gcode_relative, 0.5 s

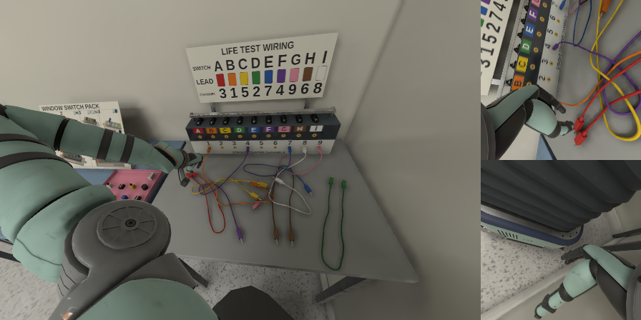R 57 -299 383, -21 -43 -88, 50 72 -47, 81, tips 13 -10 103, 18 89 104, 3 90 105. L 324 514 904, -2 39 -92, -100 -6 0, 10, tips 13 -24 105, 13 -55 106, 5 -37 63. Base. Head 41 37. Camera 137 59 1347, 51 52 -68, 65 -76 -10

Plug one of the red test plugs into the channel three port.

T2 G91 G1 X0.0 Y-1.7 Z-10.6 A0.0 B0.0 C0.0 S9.6
